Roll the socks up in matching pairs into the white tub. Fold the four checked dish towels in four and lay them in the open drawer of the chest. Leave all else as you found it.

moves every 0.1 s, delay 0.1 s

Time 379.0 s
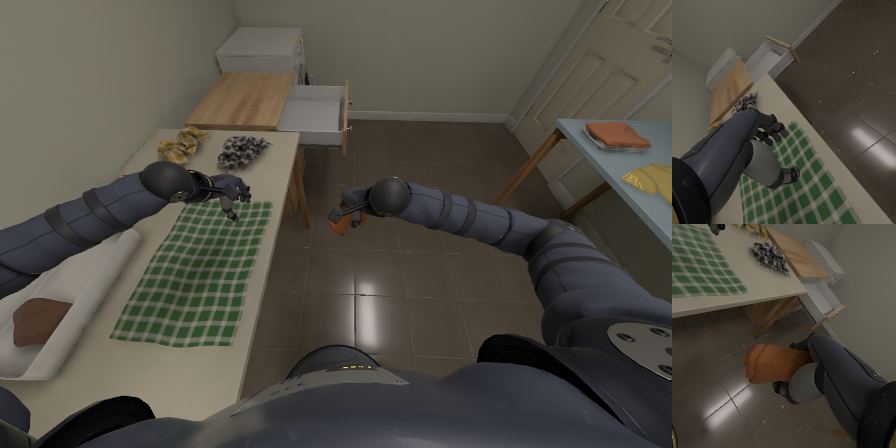C555 R512627340500600500459500591016t515532624i521564625m504563625r488558622l472559609e601591300 L436619344500600500482500402050t515486625i521421625m504421625r487420622l473418609e374571263 E492555

B503500500
B504500500
B506500501
B507500501
B508500500
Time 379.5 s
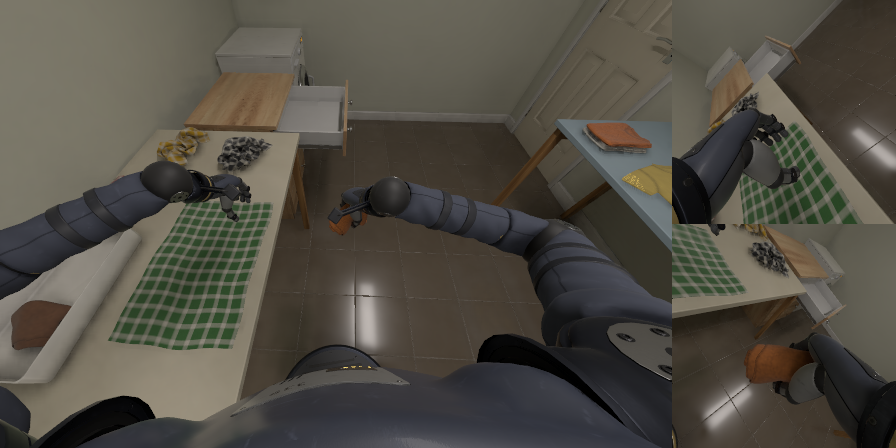C555 R512627340500600500459500591016t515532624i521564625m504563625r488558622l472559609e601591301 L436619344500600500482500402050t515486625i521421625m504421625r487420622l473418609e374571263 E492555

B509500500
B510500500
B510500500
B510500500
B510500500
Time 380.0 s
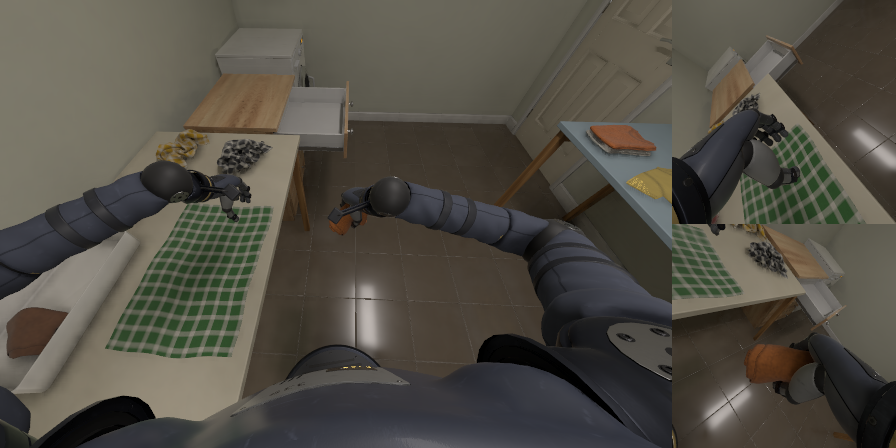C555 R512627340500600500459500591016t515532624i521564625m504563625r488558622l472559609e601591300 L436619344500600500482500402050t515486625i521421625m504421625r487420622l473418609e374571263 E492555

B510500500
B510500500
B510500500
B509500500
B508500500
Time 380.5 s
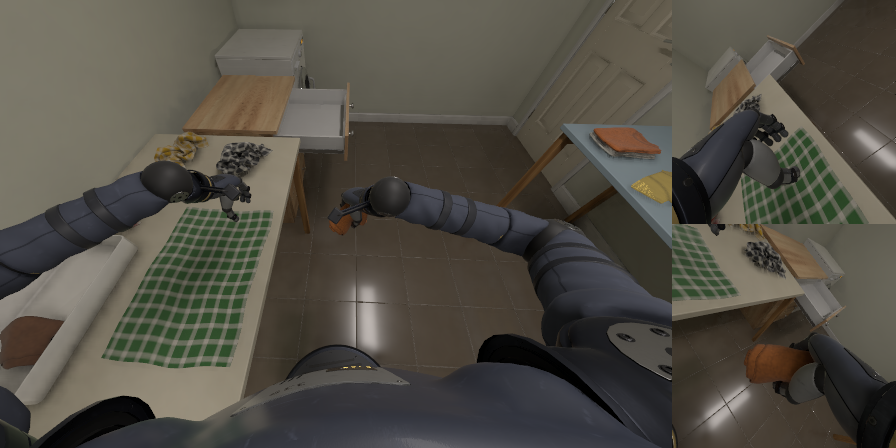C555 R512627340500600500459500591016t515532624i521564625m504563625r488558622l472559609e601591300 L436619344500600500482500402050t515486625i521421625m504421625r487420622l473418609e374571263 E492555

B507500500
B505500500
B504500500
hold
B501500500
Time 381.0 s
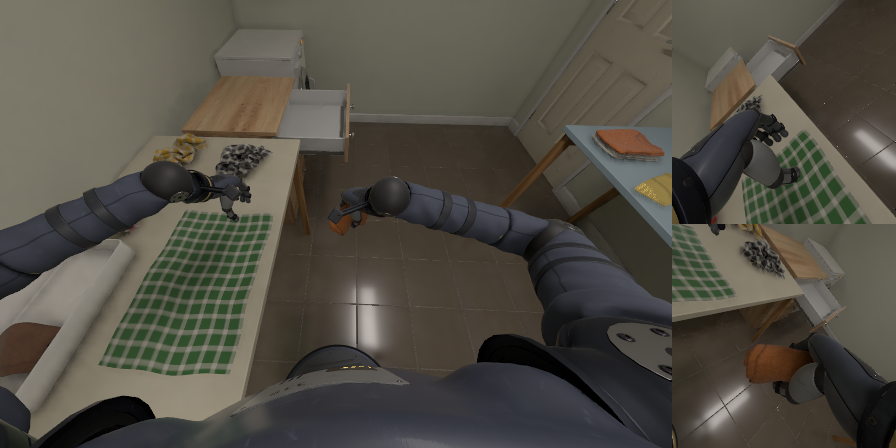C555 R512627340500600500459500591016t515532624i521564625m504563625r488558622l472559609e601591300 L436619344500600500482500402050t515486625i521421625m504421625r487420622l473418609e374571263 E492555

B501500500
B502500500
B503500500
B505500500
B506500500
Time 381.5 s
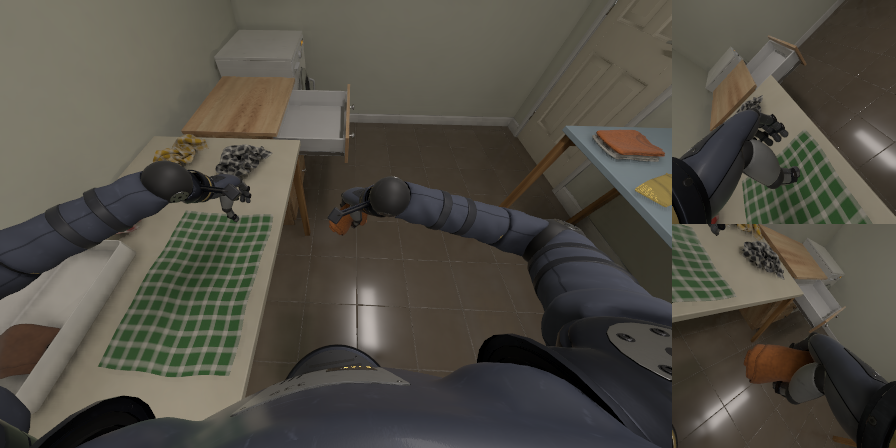C555 R512627340500600500459500591016t515532624i521564625m504563625r488558622l472559609e601591301 L436619344500600500482500402050t515486625i521421625m504421625r487420622l473418609e374571263 E492555

B507500500
B508500500
B509500500
B510500500
B511500501
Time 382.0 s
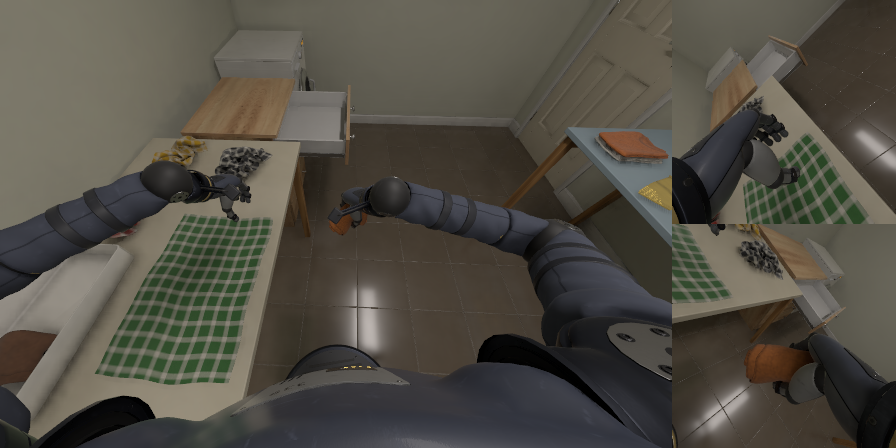C555 R512627340500600500459500591016t515532624i521564625m504563625r488558622l472559609e601591300 L436619344500600500482500402050t515486625i521421625m504421625r487420622l473418609e374571263 E492555

B511500501
B510500500
B509500500
B509500500
B509500500
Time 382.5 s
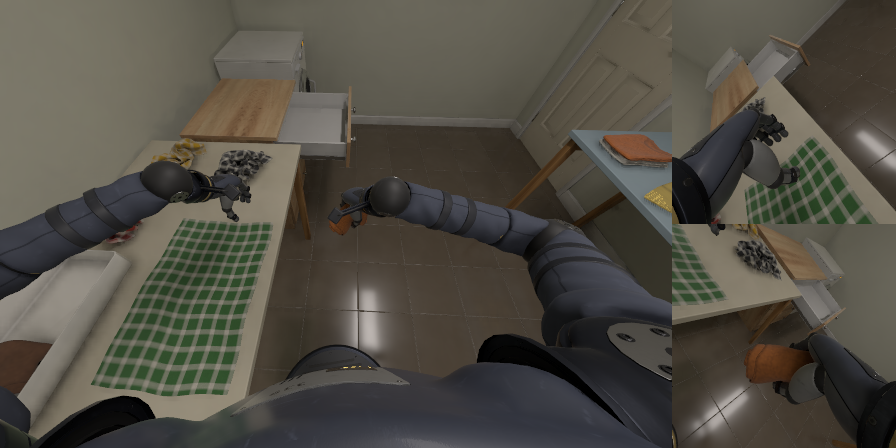C555 R512627340500600500459500591016t515532624i521564625m504563625r488558622l472559609e601591300 L436619344500600500482500402050t515486625i521421625m504421625r487420622l473418609e374571263 E492555

B508500500
B507500500
B505500500
B504500500
hold
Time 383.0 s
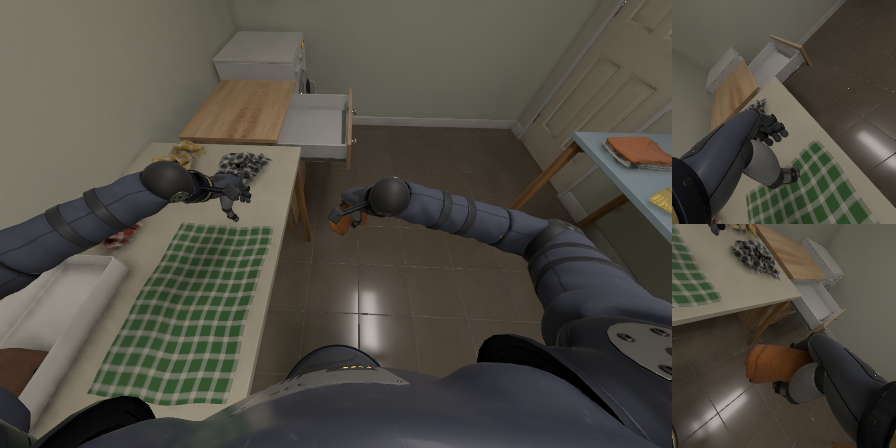C555 R512627339500600500459500591016t515532624i521564625m504563625r488558622l472559609e601591300 L437619344500600500482500402050t515486625i521421625m504421625r487420622l473418609e374571263 E492555

hold
B501500500
B502500500
B504500500
B505500500
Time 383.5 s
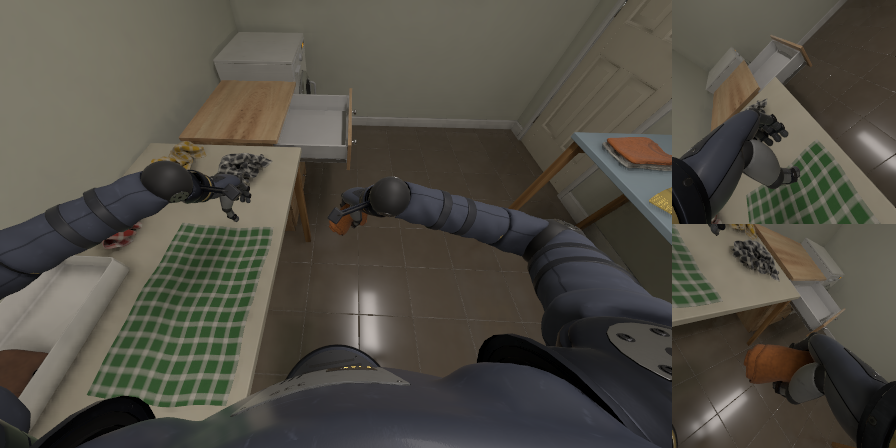C555 R512627340500600500459500591016t515532624i521564625m504563625r488558622l472559609e601591300 L436619344500600500482500402050t515486625i521421625m504421625r487420622l473418609e374571263 E492555

B507500500
B508500500
B508500500
B509500500
B510500500
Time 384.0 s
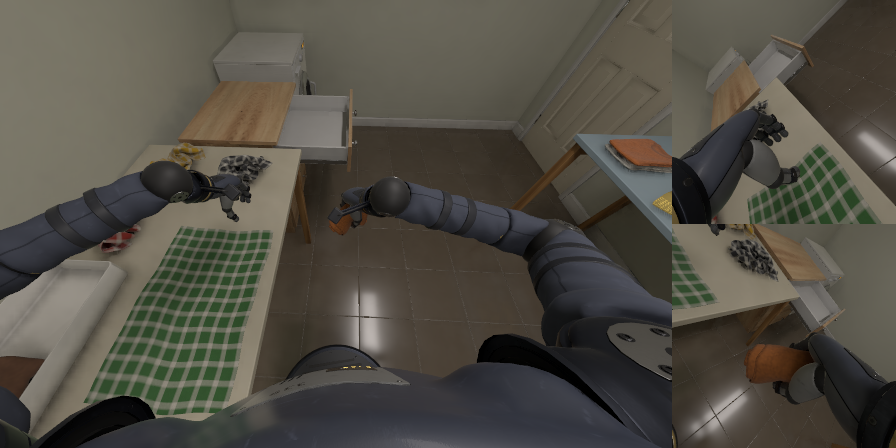C555 R512627340500600500459500591016t515532624i521564625m504563625r488558622l472559609e601591300 L436619344500600500482500402050t515486625i521421625m504421625r487420622l473418609e374571263 E492555

B510500500
B510500500
B511500500
B510500500
B509500500
